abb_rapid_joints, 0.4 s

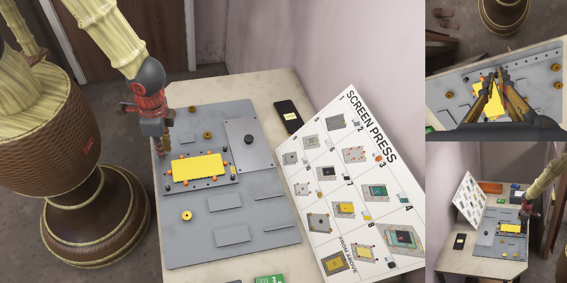R joints 3 7 36 108 0 28 -14, 478 -20 76, 0 0 -100, -18 98 0, 11. Torso joints 231. Base. Camera 716 -440 779, -12 56 -82, 97 24 2
MoveAbsJ [2.8,6.8,36.4,108.1,0.4,28.5,-13.6], vmax, fine, tool0;
g_MoveTo 10.9;
Set_torso [230.9];
Set_base [0.0,0.0,0.0];

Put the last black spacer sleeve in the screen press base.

MoveAbsJ [2.9,7.0,36.5,108.0,0.8,28.4,-8.3], vmax, fine, tool0;
g_MoveTo 7.4;
Set_base [0.1,0.0,0.0];
